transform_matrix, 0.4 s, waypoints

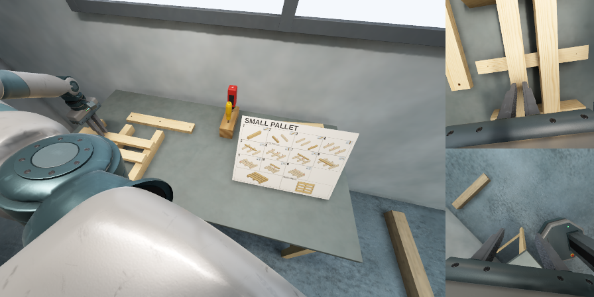R 423 -542 279, 0 0 -100, -91 41 0, 76. L 203 862 87, 0 0 -100, -91 -40 0, 15. Base. Head 37 54. Camera 110 45 730, 47 36 -81, 61 -80 0
right matrix: -0.405 -0.914 0.004 0.423 -0.914 0.405 -0.001 -0.542 -0.001 -0.004 -1.000 0.279; gripper: 0.076
left matrix: 0.405 -0.914 -0.002 0.203 -0.914 -0.405 0.003 0.862 -0.004 0.000 -1.000 0.087; gripper: 0.015
base: 0.000 0.000 0.000
head: 0.650 0.939

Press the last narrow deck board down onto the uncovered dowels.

right matrix: -0.405 -0.914 0.004 0.423 -0.914 0.405 0.000 -0.542 -0.002 -0.003 -1.000 0.279
left matrix: 0.405 -0.914 0.001 0.247 -0.914 -0.405 -0.002 0.763 0.002 0.000 -1.000 0.087
